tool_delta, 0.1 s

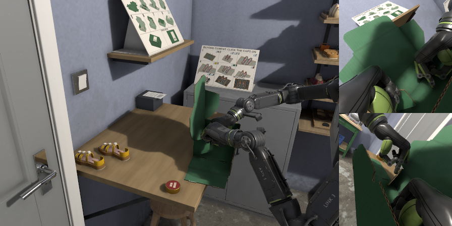R 207 583 996, -35 90 -25, -76 -43 -50, 0, tips 21 44 80, 17 50 125, 6 44 74, -10 41 66, -22 39 60. L 160 529 917, -37 81 45, 52 58 -62, 0, tips 21 -44 80, 17 -46 124, 6 -43 75, -10 -40 66, -22 -38 60. Base. Camera 1515, 1 41 91, 100 -1 0

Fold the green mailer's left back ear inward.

R500489519505500500500t501500501i501496498m500500500r500500501l500500501 L496509474493510516500t501500500i499496501m500500500r500501501l501499501 B500500500
